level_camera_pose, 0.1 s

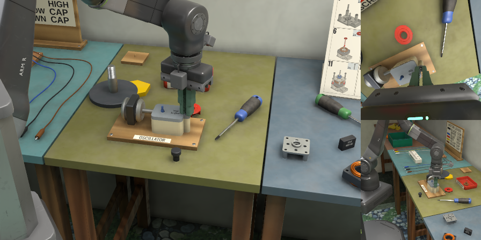R 8 625 975, 0 100 0, 85 0 -52, 7. Base. Camera 700, -1 56 83, 100 1 0
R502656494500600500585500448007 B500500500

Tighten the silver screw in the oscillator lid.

R502656494500600500585500447017
